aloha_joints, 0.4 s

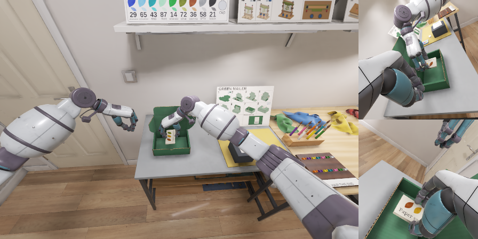R joints 61 26 -52 88 76 -73 -44, 684 9 908, 1 0 -100, 5 100 0, 45, tips 22 22 153, 30 86 154, 6 89 155. L joints 55 52 -39 103 89 -70 -37, 652 219 1019, 3 -8 -100, -32 94 -9, 0, tips 21 -50 153, 30 -65 155, 6 -63 154. Torso joints 540. Base. Camera 149 -6 1524, 74 -6 -67, -8 -100 0
[0.954, 0.904, -0.674, 1.800, 1.556, -1.227, -0.651, 0.00, 0.021, -0.050, 0.153, 0.030, -0.065, 0.155, 0.006, -0.063, 0.154, 1.061, 0.457, -0.916, 1.530, 1.328, -1.275, -0.768, 0.38, 0.022, 0.022, 0.153, 0.030, 0.086, 0.154, 0.006, 0.089, 0.155, 0.540, 0.000, 0.000, 0.000]

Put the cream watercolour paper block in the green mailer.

[0.953, 0.905, -0.673, 1.801, 1.558, -1.226, -0.652, 0.00, 0.022, -0.053, 0.152, 0.030, -0.062, 0.154, 0.006, -0.063, 0.154, 1.008, 0.424, -0.936, 1.434, 1.309, -1.213, -0.873, 0.26, 0.024, 0.037, 0.151, 0.030, 0.078, 0.152, 0.006, 0.082, 0.153, 0.540, 0.000, 0.000, 0.000]
